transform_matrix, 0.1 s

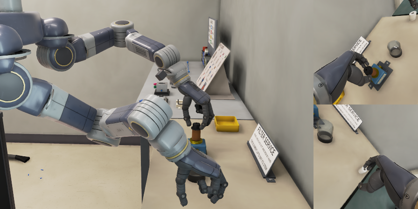R 504 -256 79, 0 0 -100, 97 26 0, 52, tips 15 13 124, 24 80 125, 6 80 125, -10 40 66, -21 39 60. L 545 112 122, 0 1 -100, -89 46 1, 31, tips 15 -24 124, 24 -70 126, 6 -69 125, -10 -40 66, -21 -40 59. Base. Camera 401 -905 491, 2 96 -28, 100 -2 -1
right matrix: -0.259 0.966 -0.001 0.504 0.966 0.259 0.000 -0.256 0.001 -0.001 -1.000 0.079; gripper: 0.052; thumb: 0.015 0.013 0.124; index: 0.024 0.080 0.125; middle: 0.006 0.080 0.125; ring: -0.010 0.040 0.066; little: -0.021 0.039 0.060
left matrix: -0.465 -0.885 -0.005 0.545 -0.885 0.465 0.007 0.112 -0.004 0.007 -1.000 0.122; gripper: 0.031; thumb: 0.015 -0.024 0.124; index: 0.024 -0.070 0.126; middle: 0.006 -0.069 0.125; ring: -0.010 -0.040 0.066; little: -0.021 -0.040 0.059
base: 0.000 0.000 0.000

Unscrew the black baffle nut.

right matrix: -0.259 0.966 -0.001 0.504 0.966 0.259 0.000 -0.256 0.000 -0.001 -1.000 0.079; index: 0.024 0.081 0.125
left matrix: -0.712 -0.703 -0.001 0.546 -0.703 0.712 -0.001 0.112 0.002 0.000 -1.000 0.122; index: 0.024 -0.070 0.125; little: -0.021 -0.039 0.059
